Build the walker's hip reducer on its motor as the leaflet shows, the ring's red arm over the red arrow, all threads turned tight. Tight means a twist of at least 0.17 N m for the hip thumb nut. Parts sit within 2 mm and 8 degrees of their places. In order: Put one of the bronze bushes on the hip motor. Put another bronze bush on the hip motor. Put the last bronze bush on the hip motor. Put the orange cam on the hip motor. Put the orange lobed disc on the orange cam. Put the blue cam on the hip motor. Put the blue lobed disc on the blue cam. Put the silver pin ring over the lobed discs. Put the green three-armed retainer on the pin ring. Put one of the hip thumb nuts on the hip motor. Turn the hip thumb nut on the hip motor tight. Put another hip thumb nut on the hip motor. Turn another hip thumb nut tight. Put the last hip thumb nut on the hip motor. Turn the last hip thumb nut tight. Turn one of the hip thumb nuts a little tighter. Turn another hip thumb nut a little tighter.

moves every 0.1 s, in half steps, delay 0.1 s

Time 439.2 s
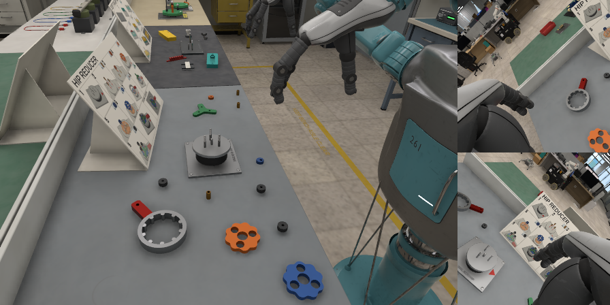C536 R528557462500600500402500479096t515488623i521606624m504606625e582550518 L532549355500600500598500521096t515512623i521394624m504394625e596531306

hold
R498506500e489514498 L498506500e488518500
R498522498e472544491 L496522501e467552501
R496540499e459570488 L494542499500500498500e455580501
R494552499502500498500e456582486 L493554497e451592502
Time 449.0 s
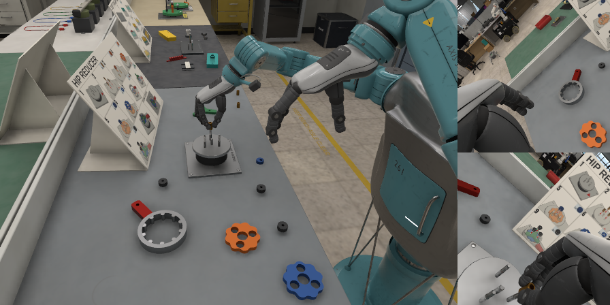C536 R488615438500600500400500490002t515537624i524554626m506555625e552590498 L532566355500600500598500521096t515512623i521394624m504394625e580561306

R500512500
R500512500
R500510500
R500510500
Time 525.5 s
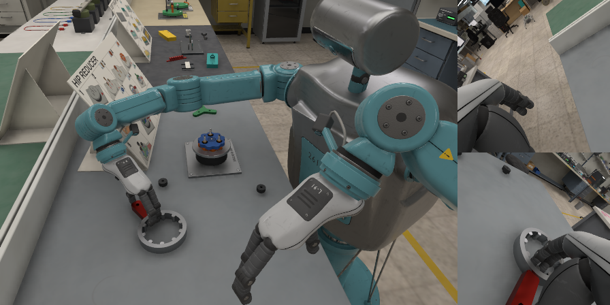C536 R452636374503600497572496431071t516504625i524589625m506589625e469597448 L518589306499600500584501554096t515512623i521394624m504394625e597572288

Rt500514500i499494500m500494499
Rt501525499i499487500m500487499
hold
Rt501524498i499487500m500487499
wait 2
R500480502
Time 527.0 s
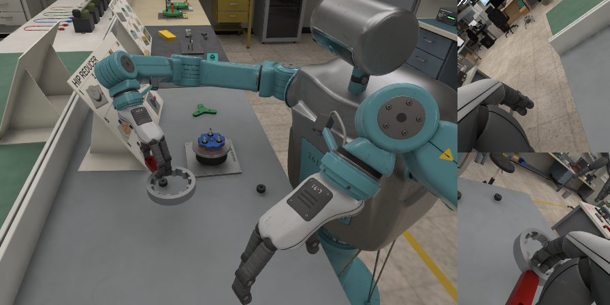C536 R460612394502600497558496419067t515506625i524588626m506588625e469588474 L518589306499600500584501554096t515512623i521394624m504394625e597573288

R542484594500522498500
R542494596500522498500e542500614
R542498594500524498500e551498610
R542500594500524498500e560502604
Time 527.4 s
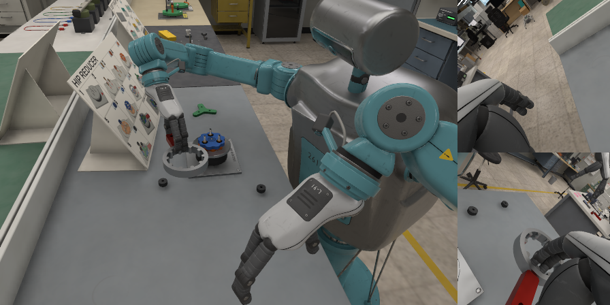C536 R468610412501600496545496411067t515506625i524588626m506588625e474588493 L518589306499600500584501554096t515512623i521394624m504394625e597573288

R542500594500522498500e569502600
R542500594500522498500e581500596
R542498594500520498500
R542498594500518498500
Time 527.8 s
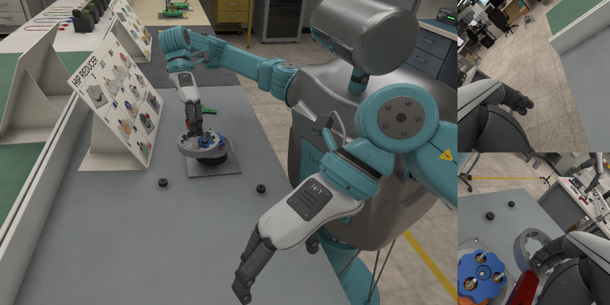C536 R478610434500600496528496404067t515506625i524588626m506588625e494588520 L518588306499600500584501554096t515512623i521394624m504394625e597572288

R539502590502516498500
R531514573502512498500
R523526552500506498500e573508538
R512532528
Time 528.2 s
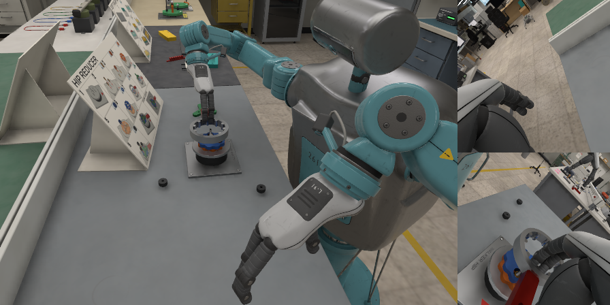C536 R485613450501600496519496402067t515506625i524588626m506588625e513588532 L518589306499600500584501554096t515512623i521394624m504394625e597572288

R504530509
R500518502
R500506500
hold
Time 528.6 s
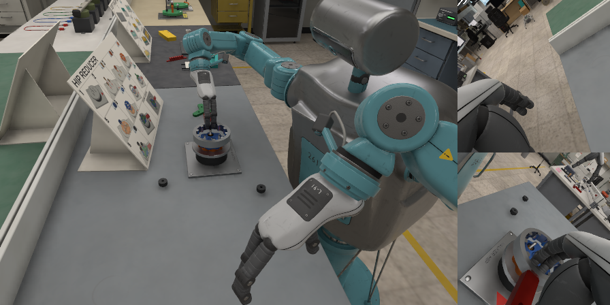C536 R485618452501600496519496402067t515506625i524588626m506588625e516589533 L518589306499600500584501554096t515512623i521394624m504394625e597572288

hold
hold
R500498500498500500500
R500500498496500503500
R500504498
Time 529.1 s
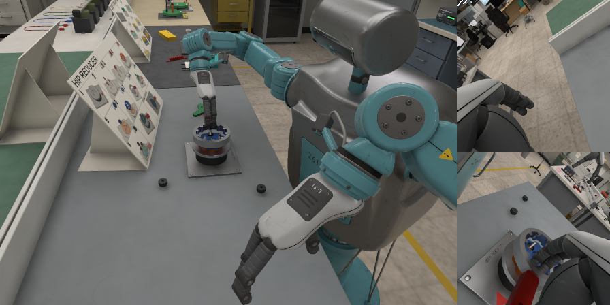C536 R485618452501600496519496402067t515506625i524588626m506588625e516589533 L518589306499600500584501554096t515512623i521394624m504394625e597572288

R500506500
R500508502
R500510500
R500510500
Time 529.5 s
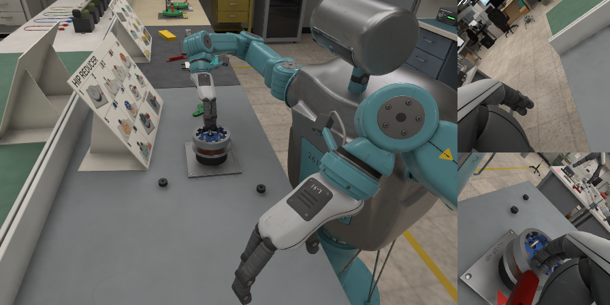C536 R485620451500600495519495402067t515506625i524588626m506588625e517589533 L518589306499600500584501554096t515512623i521394624m504394625e597572288

R500508500
R500506500
hold
R500498500
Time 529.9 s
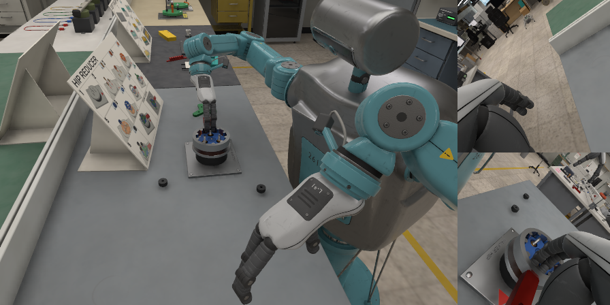C536 R485621451500600494519494402067t515506625i524587626m506588625e518589534 L518588306499600500584501554096t515512623i521394624m504394625e597572288

R500498500500500500500
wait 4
Rm501488498
R502500500500500500500t500511500i499494500m501494499
Rt500499500i500501500m499500500
Rm500501500
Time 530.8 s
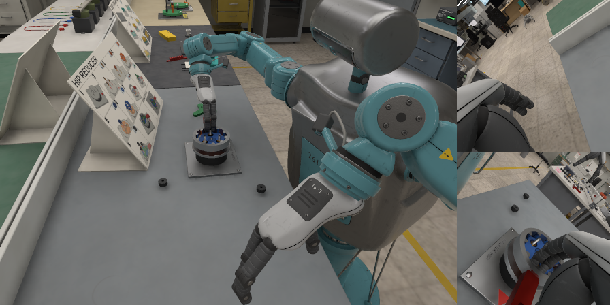C536 R485621451500600495519495402067t515506625i524588626m506588625e518589534 L518589306499600500584501554096t515512623i521394624m504394625e597572288

Rt500499500i500502500m500502500
Rt500499500i500502500m500502500
Rt500497500i500503500m500504500
Rt500498500
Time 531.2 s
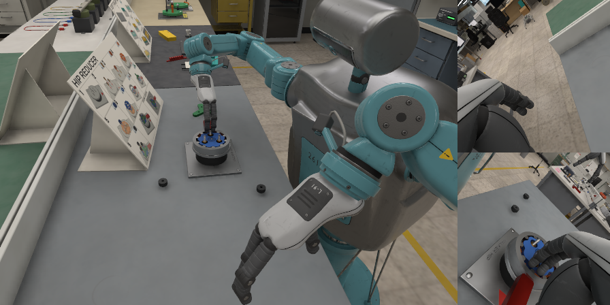C536 R485621451500600495519495402071t515504625i524590626m506589625e518589534 L518589306499600500584501554096t515512623i521394624m504394625e597572288

Rm501504500
Ri500501500
hold
Rm500503500
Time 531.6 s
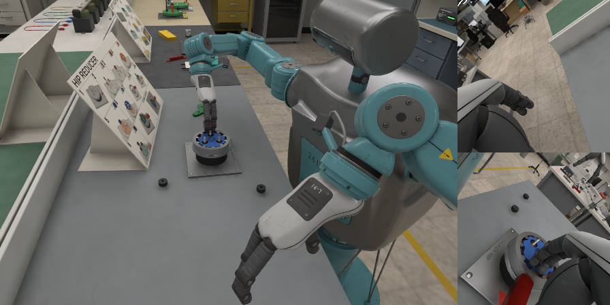C536 R485621451500600494519495402076t515502625i524592626m506593625e518589534 L518589306499600500584501554096t515512623i521394624m504394625e597572288

hold
Rm500501500
R500486500
R500464500
R496444503502506500500m500499500
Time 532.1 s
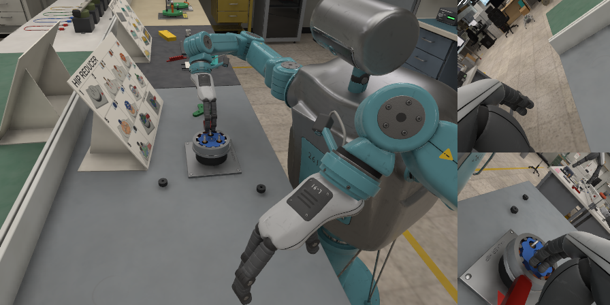C536 R485617451500600495519495402077t515502625i524592626m506594625e517589533 L518589306499600500584501554096t515512623i521394624m504394625e597572288

R491434508506514499500i500501500
R488440513508518498500t500499500
R485454517508520498500
R488472513506514499500
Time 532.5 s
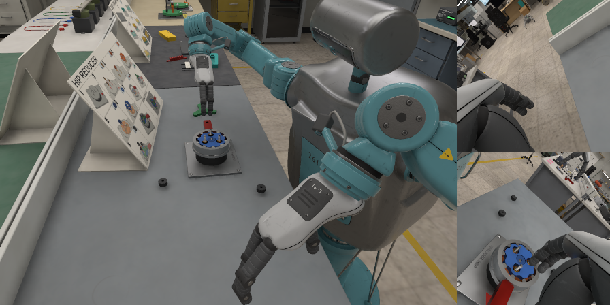C536 R483605454500600499507499400077t515501625i524593626m506593625e513588532 L518589306499600500584501554096t515512623i521394624m504394625e597572288

R495488505
Rm501500500
hold
hold
B498500495
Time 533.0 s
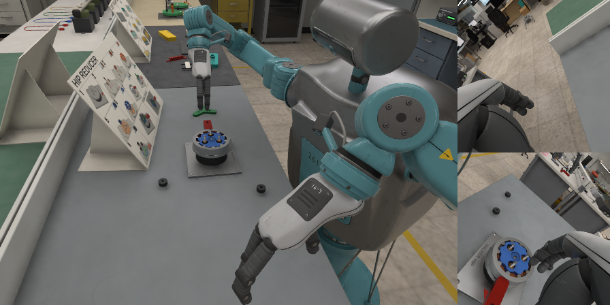C536 R482603455501600500504500400078t515501625i524593626m507593625e512588531 L518589306499600500584501554096t515512623i521394624m504394625e597572288

B493501483
B486503467
B480504452
B476505441
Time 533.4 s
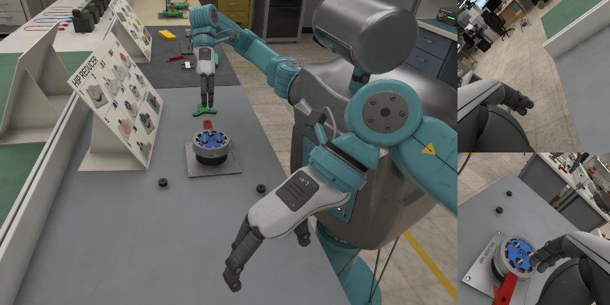C536 R488603465501600501497501400078t515501625i524593626m507593625e527588541 L513589314500600500588500547096t515512623i521394624m504394625e589572291

B474506435
B474506434
B475506438
B478505446
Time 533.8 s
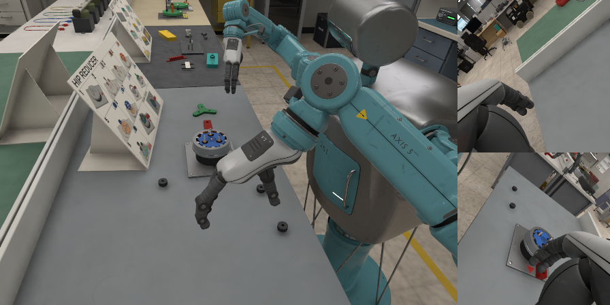C536 R509603490501600500478500403078t515501625i524593626m507593625e563588557 L504588337500600500596500529096t515512623i521394624m504394625e574572300

B483504458
B490502473
B496501489
hold
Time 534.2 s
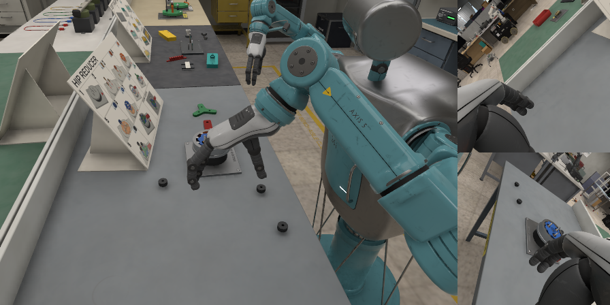C536 R524603502500600500467500406078t515501625i524593626m507593625e580588562 L501588351499600500598501518096t515512623i521394624m504394625e567572305

hold
hold
R500500502
hold
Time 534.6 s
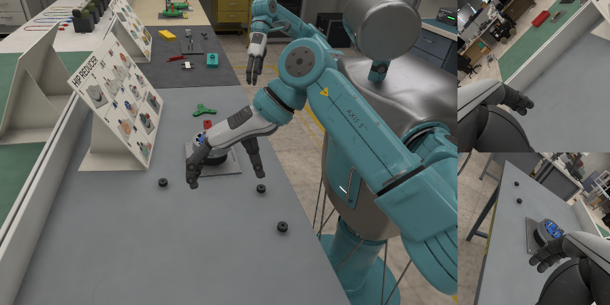C536 R523603502501600500467500406078t515501625i524593626m507593625e579588562 L501589351499600500598501518096t515512623i521394624m504394625e567572304

hold
R480508502500494500500t500496500i500504500m500504500
R456518505500486500500
R430528508500474500500
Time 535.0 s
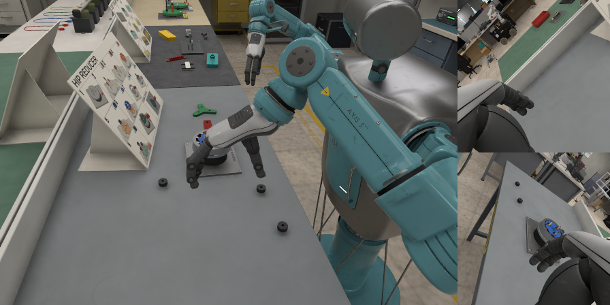C536 R519605502501600500472500404084t515498625i524596626m507596625e575587561 L501588351499600500598501518096t515512623i521394624m504394625e567572304

R411536512500462500500
R395542513500452502500t500499500
R384546513500444502500
R384546513500446502500
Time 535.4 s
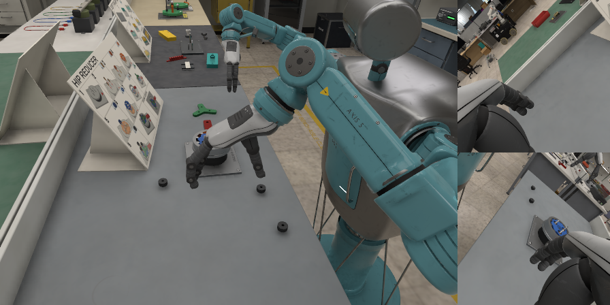C536 R497614505501600500505500400086t515496625i524597626m507597625e552590555 L501589351499600500598501518096t515512623i521394624m504394625e567572304

R392544512500452502500
R410544510502462502500e410506437
R432544508502476502500
R462540506503488504500
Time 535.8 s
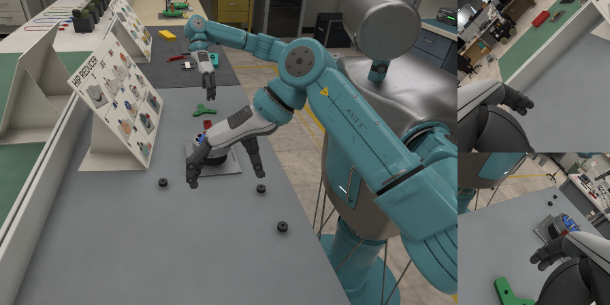C536 R478623507501600499533499406086t515496625i524597626m507597625e532592542 L501589351499600500598501518096t515512623i521394624m504394625e567572304

R486536503
R496522501
hold
hold
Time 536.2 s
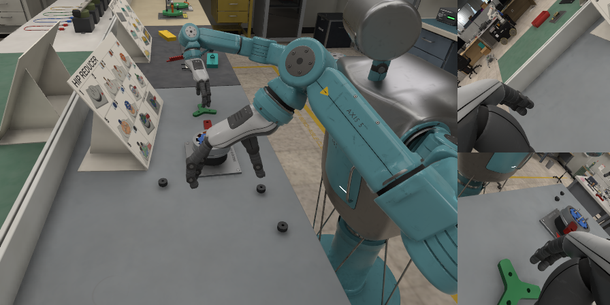C536 R476629507500600500535500406086t515496625i524597626m507597625e531594541 L501589351499600500598501518096t515512623i521394624m504394625e567572304

hold
hold
R500520502
R500540502
R500544500500500498500
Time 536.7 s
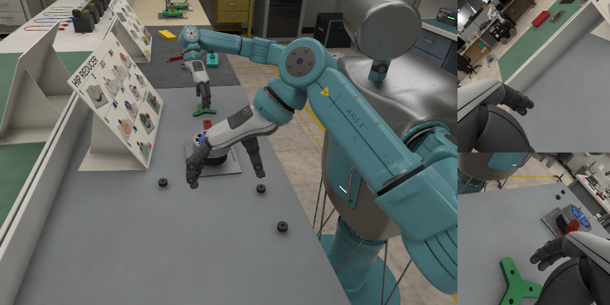C536 R476633507500600500535500406086t515496625i524597626m507597625e532595542 L501589351499600500598501518096t515512623i521394624m504394625e567572304

R500536500
R500522500
hold
R500502500
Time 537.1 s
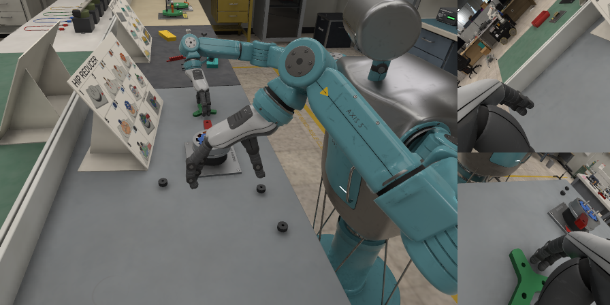C536 R476638507500600500535500406086t515496625i524597626m507597625e532597542 L501589351499600500598501518096t515512623i521394624m504394625e567572304

Rt500502500i500498500m500497500
Rt500507500i500492500m500492500
Rt500511500i500489500m500488500
Rt500510500i500490500m500494500
Rt500503500i500496500m500495500
Rt500499500i500501500m500499500
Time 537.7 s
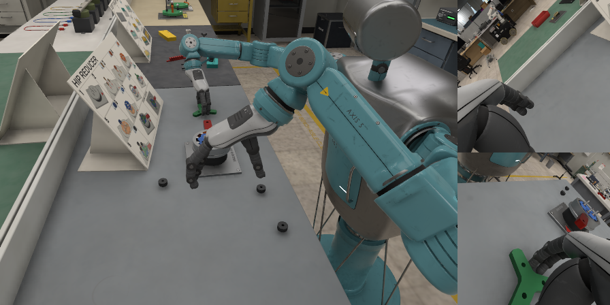C536 R476638507500600500535500406067t515505625i524587626m507588625e532597542 L501589351499600500598501518096t515512623i521394624m504394625e567572304

Rt500503500i499499500m500497500
Rt500508500i499497500m499496500
Rt500510500i499495500m499495500
Rt501510500i500494500m500494500
hold
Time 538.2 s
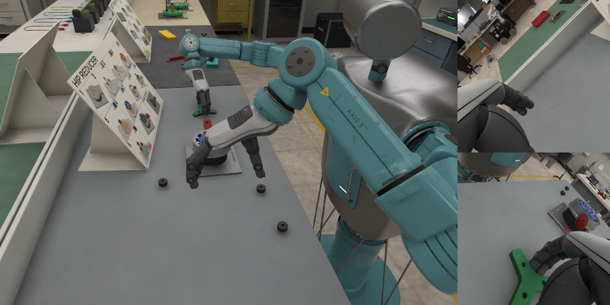C536 R476638507500600500535500406065t515506625i524586626m507586625e532597542 L501589351499600500598501518096t515512623i521394624m504394625e567572304

Rm500494500
Rt500510500
R500498500
R500480500
R501460496
R504438479500502500500
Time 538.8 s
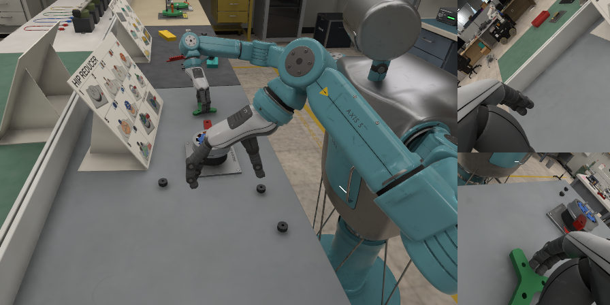C536 R476634507500600500535500406065t515506625i524586626m507586626e531596541 L501589351499600500598501518096t515512623i521394624m504394625e567572304

R506426460500504500500
R510418441500506500500e490472492
R513420424498506500500e487472488
R515438405498506500500e480478482
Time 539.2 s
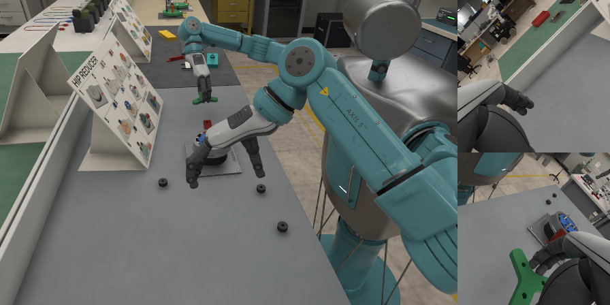C536 R478617495500600500531500405065t515506625i524586626m507586626e529591540 L501588351499600500598501518096t515512623i521394624m504394625e567572304

R516460391500508500500
R519480384500510500500
R521492381498508498500
R519500382498508498500
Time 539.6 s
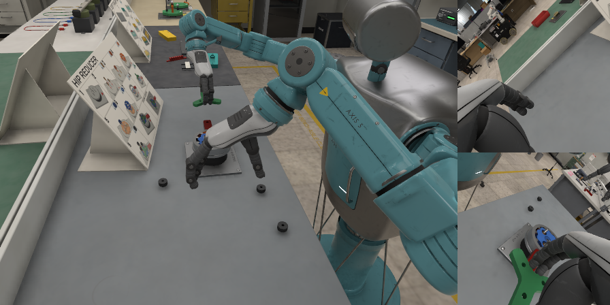C536 R482611471500600500525500403065t515506625i524586626m507586626e524589534 L501588351499600500598501518096t515512623i521394624m504394625e567573304

R517502382498508500500e469494457
R518502388498508500500e470490455
R518500396498506500500e470492451
R513504414498504500500
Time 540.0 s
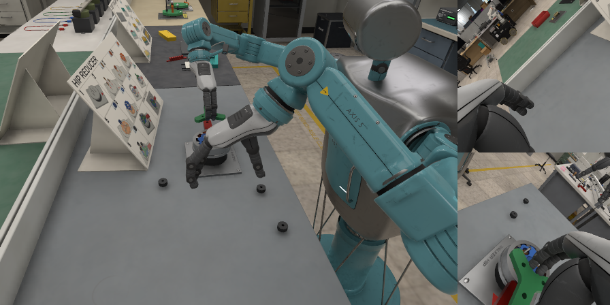C536 R486611449500600500520500402065t515506625i524586626m507586626e519588526 L501588351499600500598501518096t515512623i521394624m504394625e567572305

R508506431
R507512456498502500500
R505518476
R500514492
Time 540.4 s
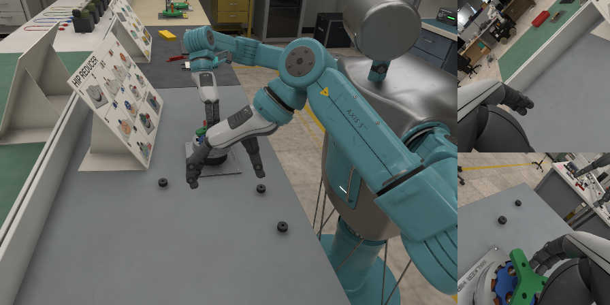C536 R488614436500600500518500402065t515506625i524586626m507586626e514589518 L501588351499600500598501518096t515512623i521394624m504394625e567572304

R500506498
hold
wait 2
R500502502500500502500
R500502502499500504500
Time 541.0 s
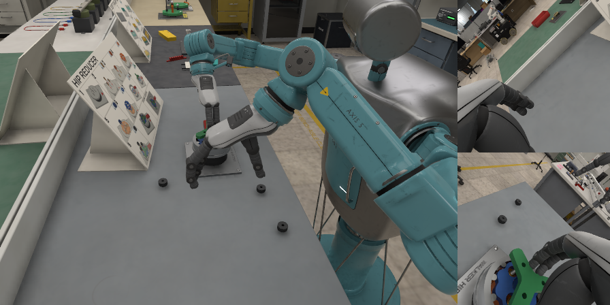C536 R488614436500600499519499402065t515506625i524586626m507586626e514589517 L501589351499600500598501518096t515512623i521394624m504394625e567572304

R500504500
R500508500
R500510500
R500510500
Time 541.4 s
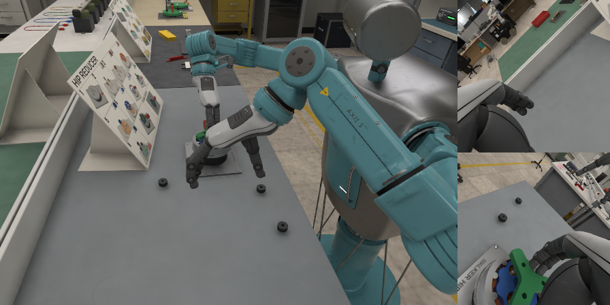C536 R488616436498600499518499402065t515506625i524586626m507586626e514590518 L501589351499600500598501518096t515512623i521394624m504394625e567573304

R502510500
R500510500
R500510500
R500512500
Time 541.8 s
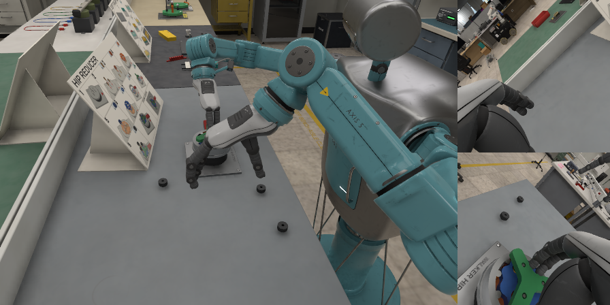C536 R488618436498600499519499402065t515506625i524586626m507586626e514591519 L501589351499600500598501518096t515512623i521394624m504394625e567572304

R500512500
R500508500
R500504500
hold
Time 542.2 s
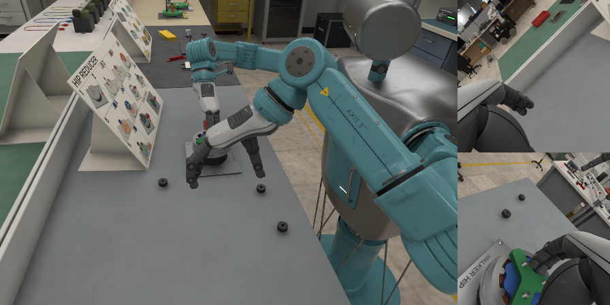C536 R488620436498600499519499402065t515506625i524586626m507586626e515592519 L501588351499600500598501518096t515512623i521394624m504394625e567572304

hold
Rt500505500i500497500m500497499
Rt500499500i500500501m500499500
Ri500501500m500501500
R500502500t500499500i500502500m500502500
Rt500498500i500502499m500503500
Rt500497500i500503500m500503500
Rt500496500i500504500m500505500
Rt500498500m500505500
hold
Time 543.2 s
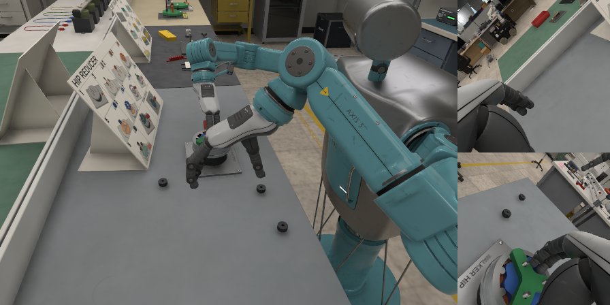C536 R488620436498600499519499402073t515502625i524590626m507590625e515592519 L501589351499600500598501518096t515512623i521394624m504394625e567573304

Rm500503500
hold
Rm500501501
hold
Rm500499501
Rt500501500
R500490500
R500468500m499498500
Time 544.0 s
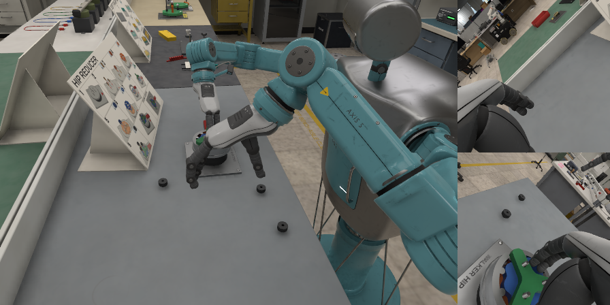C536 R488620436498600498519499402077t515501625i524592626m507594626e515592519 L501589351499600500598501518096t515512623i521394624m504394625e567572304

R484456481500502500500t500504500i500496500m499496499e489470476
R459466451500506500500t500510500i500490500m500491499
R436490425502512500500t500511500i500489500m500488500
R422514408502520500500t500510500i500489500m500488500
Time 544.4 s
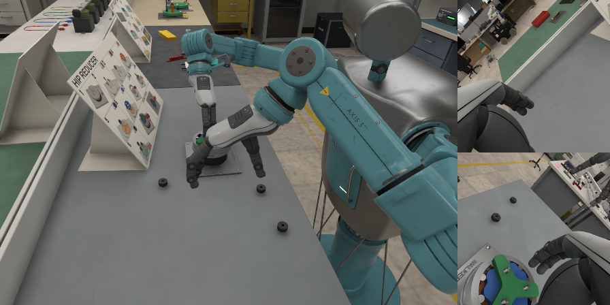C536 R484613431499600499517499401068t515506625i524587626m506589625e512587513 L501588351499600500598501518096t515512623i521394624m504394625e567573304

R419528402502524500500t500510500i500488500m500488500
R419534404500522500500t500509500i500495500m500494500
R426534415500518502500t500503500i500495500m500494500
R439536429500514502500t500503500
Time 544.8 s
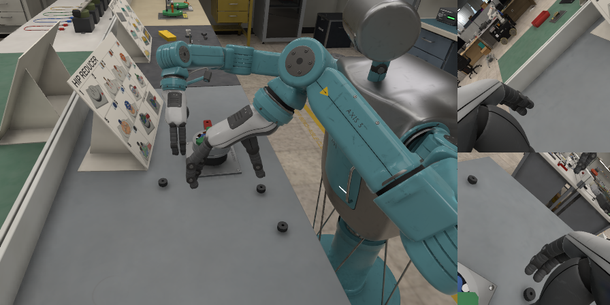C536 R466618409501600500500500400040t515519625i524574626m506574626e507587482 L501589351499600500598501518096t515512623i521394624m504394625e567573304

R459538451500510502500t500501499m500498499
R479542476t500506499i500496499m500497499
R491534494t500501500i500499500m500499500
Rt500501500m500501500
